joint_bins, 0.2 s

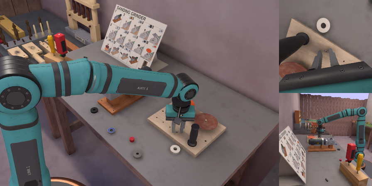R joints -13 3 110 0 67 -64, 641 130 37, 0 0 -100, -97 24 0, 23. Base. Camera 341 -538 810, 16 76 -63, 98 -20 0

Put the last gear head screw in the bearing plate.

128 128 128 128 128 128 53 128 128 128
